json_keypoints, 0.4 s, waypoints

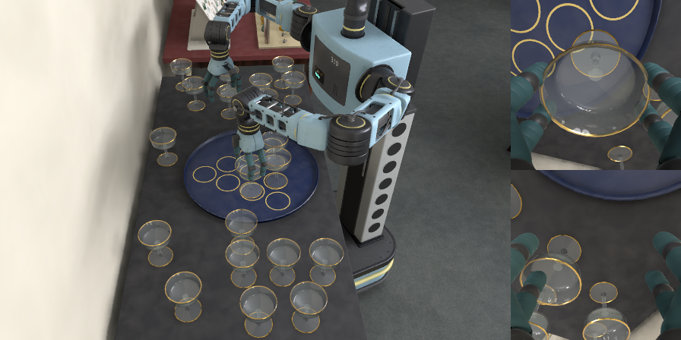R 362 -278 170, 0 2 -100, 99 16 0, 91, tips 19 -54 131, 19 54 132, -19 53 131, -19 -54 131. L 424 103 164, 0 1 -100, -2 100 1, 69, tips 19 42 131, 19 -43 131, -19 -43 131, -19 43 131. Base. Camera 803 1015 1080, -29 -67 -69, -91 41 -1
{"right": {"points": [361.5, -279.6, 290.4, 306.7, -286.8, 170.3, 416.4, -268.6, 170.6], "thumb": [18.7, -53.6, 131.4], "index": [18.6, 53.7, 131.7], "middle": [-18.6, 53.5, 131.2], "ring": [-18.6, -53.7, 131.3]}, "left": {"points": [424.2, 102.2, 284.1, 423.1, 148.2, 164.6, 424.7, 58.8, 163.7], "thumb": [18.9, 42.3, 131.0], "index": [18.6, -43.3, 131.3], "middle": [-18.6, -43.4, 131.2], "ring": [-18.6, 42.9, 131.3]}, "base": [0.0, 0.0, 0.000]}

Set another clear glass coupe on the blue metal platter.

{"right": {"points": [385.2, -447.7, 279.6, 330.4, -456.4, 159.5, 440.3, -438.2, 159.7], "thumb": [18.7, -53.7, 131.4], "index": [18.6, 53.6, 131.7], "middle": [-18.6, 53.3, 131.2], "ring": [-18.6, -54.1, 131.2]}, "left": {"points": [401.3, -13.2, 266.8, 412.1, 23.3, 147.0, 391.4, -48.6, 146.6], "thumb": [18.8, 33.1, 131.0], "index": [18.6, -27.4, 130.3], "middle": [-18.6, -28.6, 130.2], "ring": [-18.6, 26.9, 130.3]}, "base": [0.0, 0.1, 0.000]}
